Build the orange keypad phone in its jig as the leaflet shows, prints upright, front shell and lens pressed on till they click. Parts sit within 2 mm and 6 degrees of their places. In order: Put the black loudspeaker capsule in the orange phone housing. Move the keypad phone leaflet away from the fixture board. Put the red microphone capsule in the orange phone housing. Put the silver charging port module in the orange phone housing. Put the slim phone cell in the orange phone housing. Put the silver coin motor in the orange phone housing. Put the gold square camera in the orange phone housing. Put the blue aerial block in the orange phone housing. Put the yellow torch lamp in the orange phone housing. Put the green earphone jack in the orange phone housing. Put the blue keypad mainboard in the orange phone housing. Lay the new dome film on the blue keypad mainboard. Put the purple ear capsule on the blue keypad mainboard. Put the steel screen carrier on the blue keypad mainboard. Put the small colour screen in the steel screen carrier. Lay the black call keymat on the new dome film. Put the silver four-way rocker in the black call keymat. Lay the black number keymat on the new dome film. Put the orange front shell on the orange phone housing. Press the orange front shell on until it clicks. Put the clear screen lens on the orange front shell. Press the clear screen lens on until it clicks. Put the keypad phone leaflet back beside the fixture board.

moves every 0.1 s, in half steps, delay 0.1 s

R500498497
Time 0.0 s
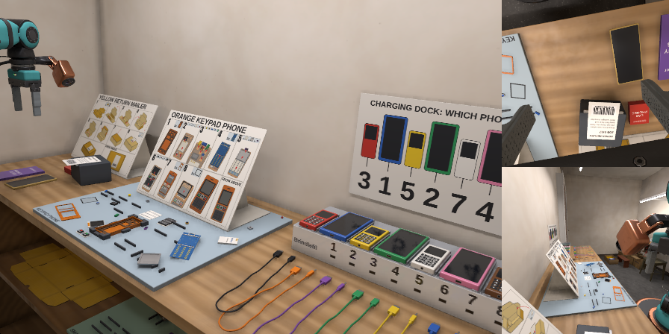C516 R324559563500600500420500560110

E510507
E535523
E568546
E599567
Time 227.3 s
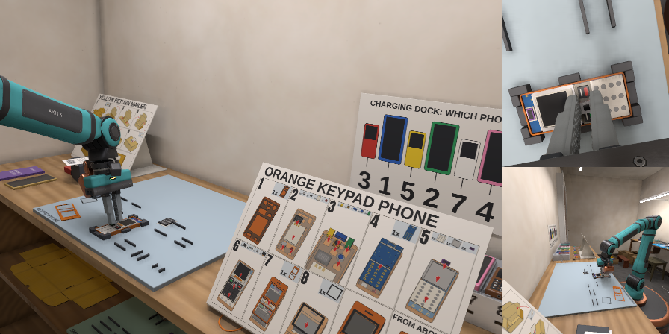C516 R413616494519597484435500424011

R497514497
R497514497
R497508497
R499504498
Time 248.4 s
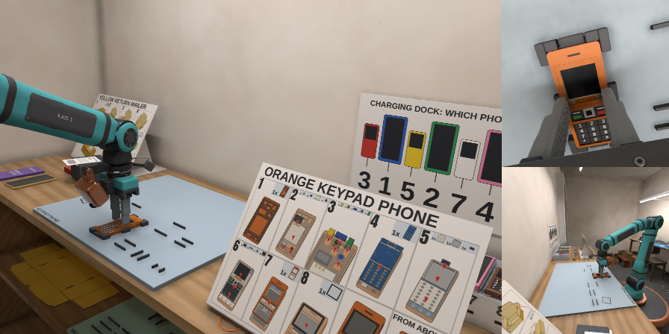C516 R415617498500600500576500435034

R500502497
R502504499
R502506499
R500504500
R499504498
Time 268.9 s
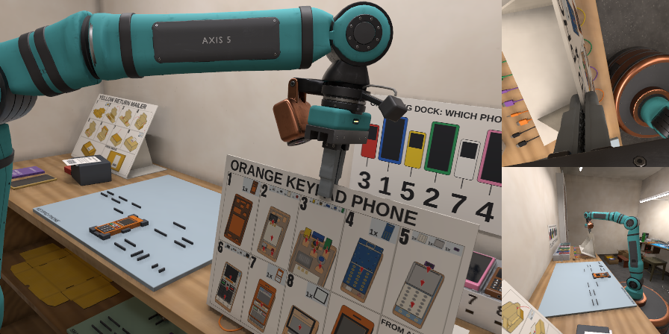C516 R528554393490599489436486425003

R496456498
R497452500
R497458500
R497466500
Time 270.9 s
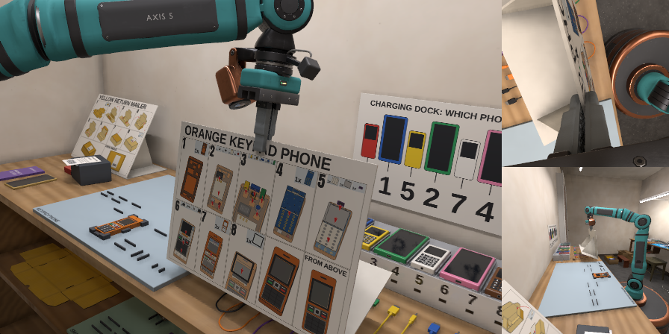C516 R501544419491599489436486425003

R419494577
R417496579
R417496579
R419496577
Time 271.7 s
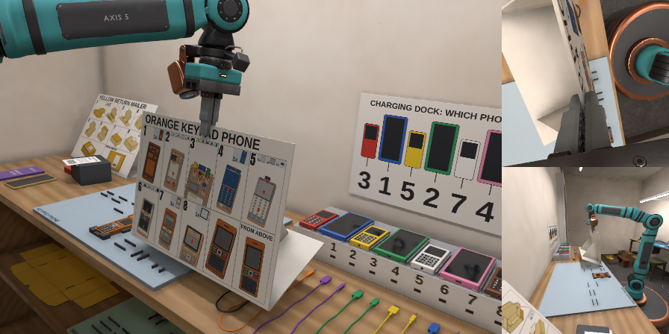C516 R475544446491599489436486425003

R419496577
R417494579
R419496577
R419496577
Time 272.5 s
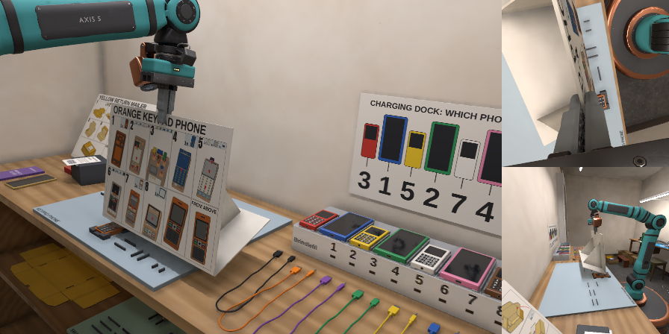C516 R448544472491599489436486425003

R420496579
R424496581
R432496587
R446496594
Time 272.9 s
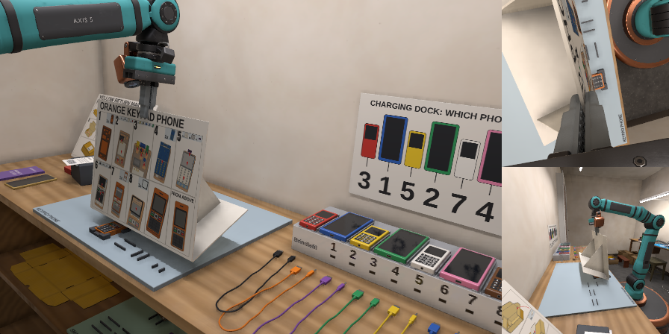C516 R436544485491599489436486425003

R467496602
R490496606
R514496606
R535496602
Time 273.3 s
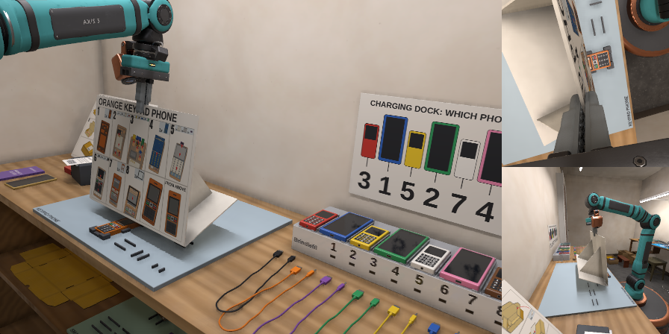C516 R431544502491599489436486425003

R546496597
R554496594
R558498593
R559498591
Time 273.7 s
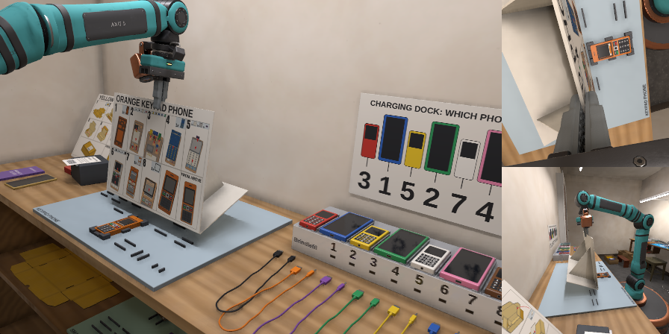C516 R438543519491599489436486425003

R559500591
R558502590
R552510582
R544518570
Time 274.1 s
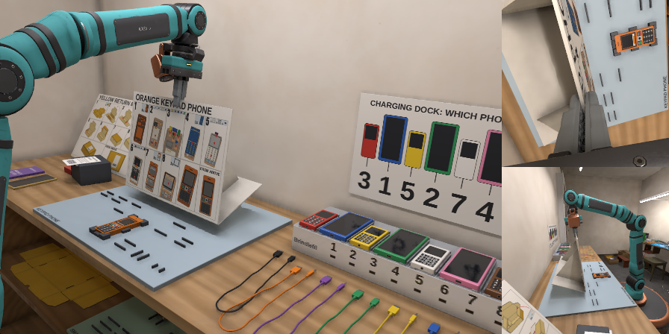C516 R448544534491599489436486425003

R528528545
R515532521
R504526505
hold
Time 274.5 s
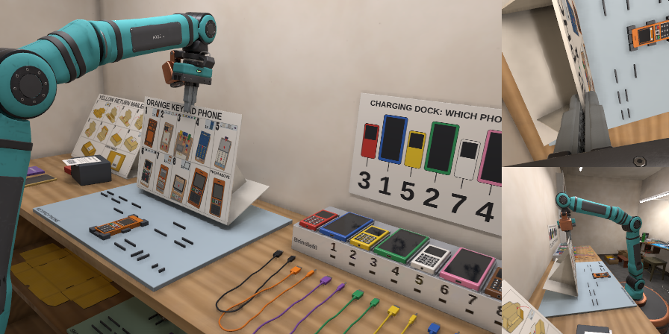C516 R453549542491599489436486425003

hold
hold
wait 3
R502496496
hold
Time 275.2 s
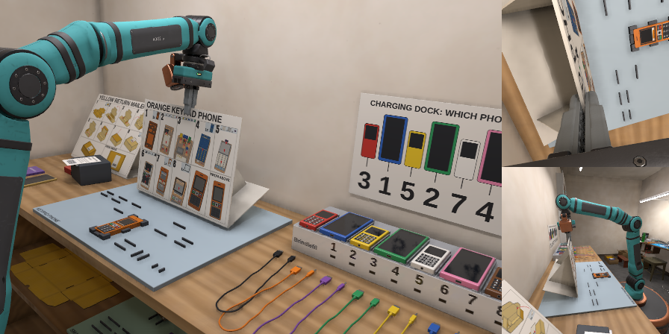C516 R453551542491599489436486425003

hold
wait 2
R499498498
R499502498
R500504497
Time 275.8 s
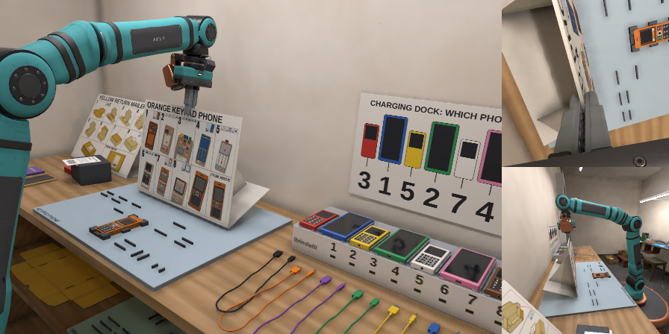C516 R453551542491599489436486425003

R500506497
R500508497
R499508498
R499508498
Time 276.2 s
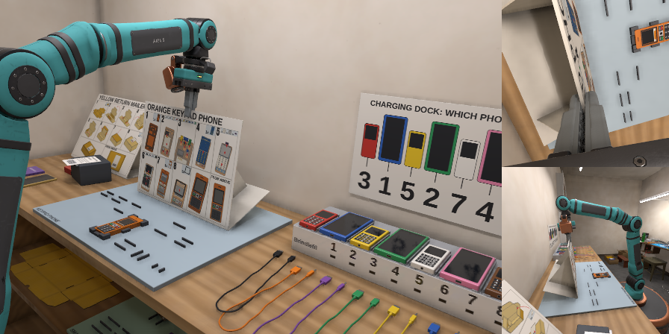C516 R453552542491599489436486425003

R499496498
hold
hold
hold
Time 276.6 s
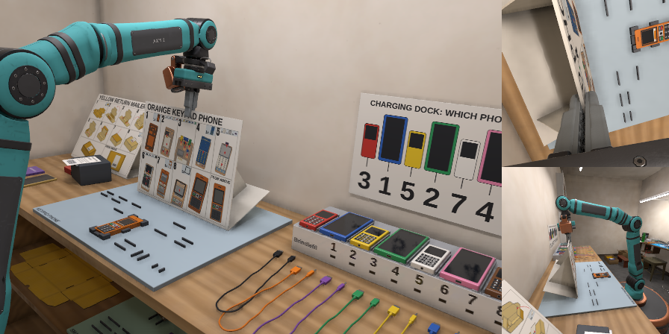C516 R453552542491599489436486425003

hold
hold
R502496499500498500510
R503496500
R508498506
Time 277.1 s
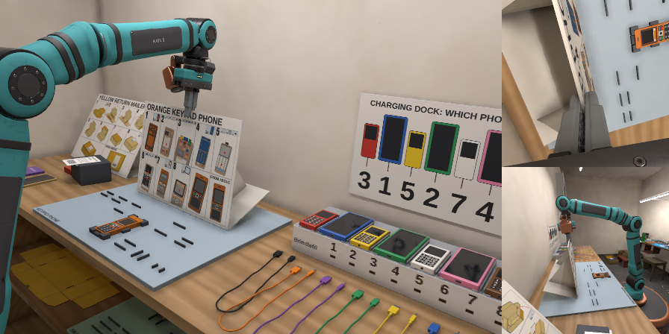C516 R453552542491599489436486425010

R514502514502500499500
R525506526
R534508537500500500504
R539514546
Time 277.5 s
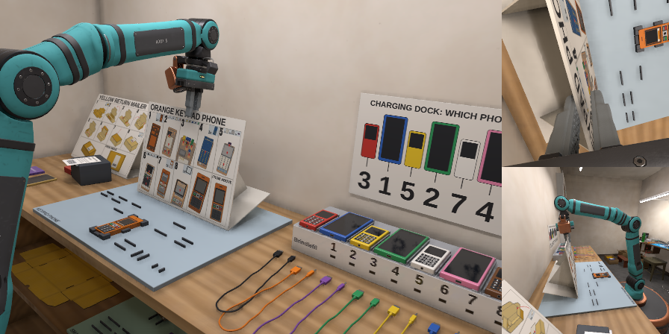C516 R456553544491599490436486424013

R541518549
R540520547
R537520544500500497504
R535520539
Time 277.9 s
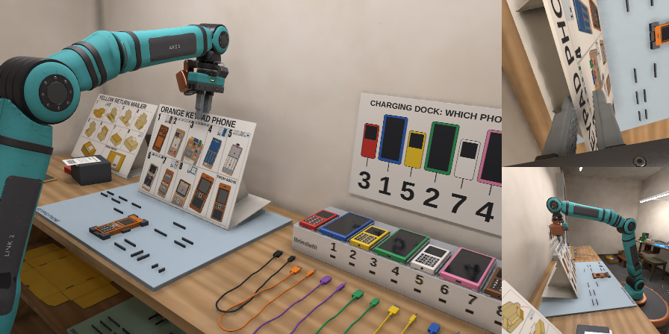C516 R462555552491599489436486424017

R530520535502500499503
R526518528
R519514523500500500506
R514510514
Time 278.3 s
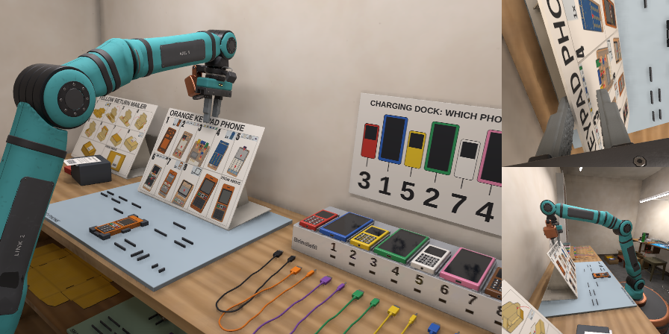C516 R468559559491599490436487424024

R508506509500500500510
R505502503
hold
hold
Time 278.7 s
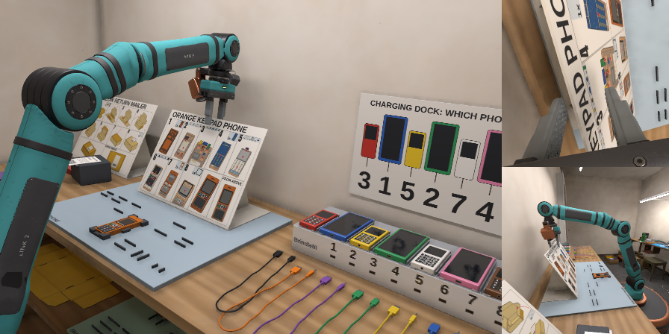C516 R470561561491599489436486424040

hold
R499498498
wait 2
R500486500
R500474500
R503458503
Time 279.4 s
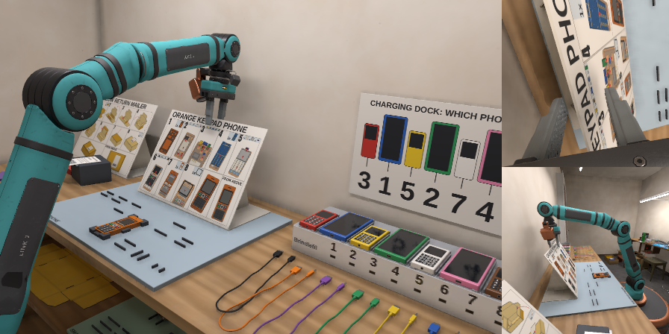C516 R470561561491599489436486424040

R503446503
R505440503
R504442502
R503458500
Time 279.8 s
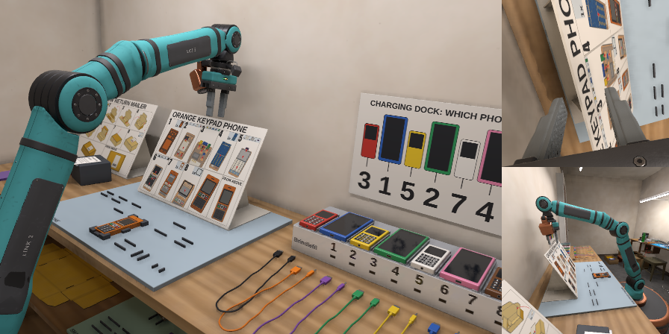C516 R471553562491599489436486424040

hold
hold
hold
hold
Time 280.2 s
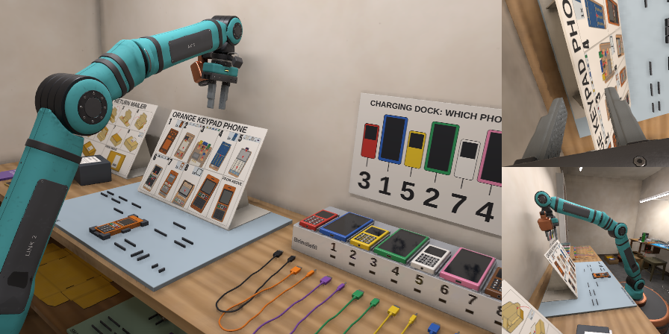C516 R471548562491599490436486424040

R485488479500500500530
R472480464
R472478464
R483486477
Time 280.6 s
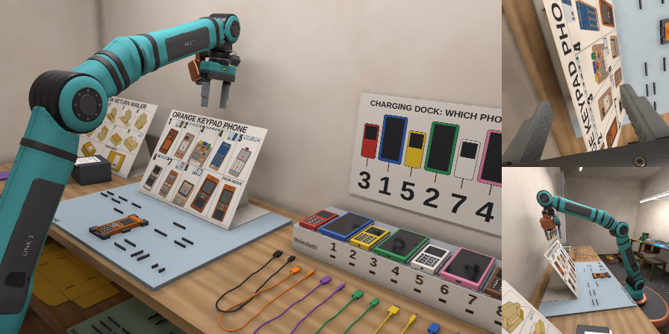C516 R469546559491599489436486424070

hold
hold
hold
hold
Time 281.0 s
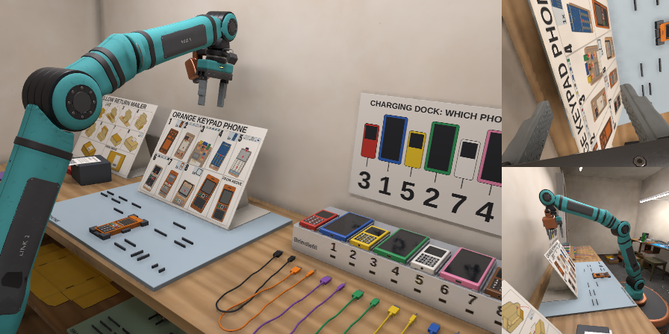C516 R468546558491599489436486424070

hold
hold
hold
hold
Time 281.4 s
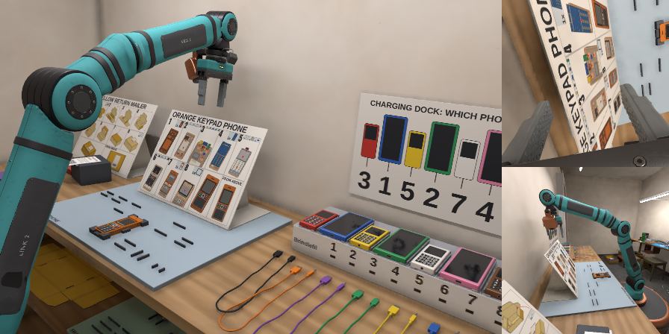C516 R468546558491599489436486424070

hold
hold
hold
hold
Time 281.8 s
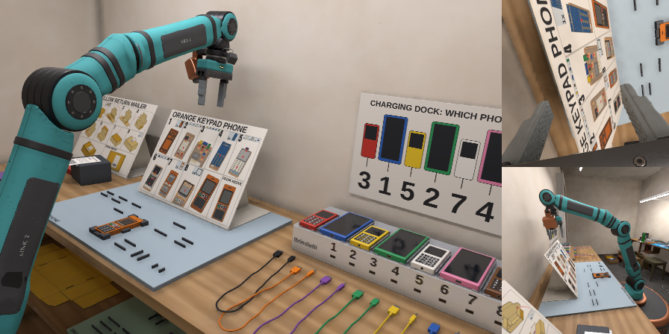C516 R468546558491599489436486424070

done
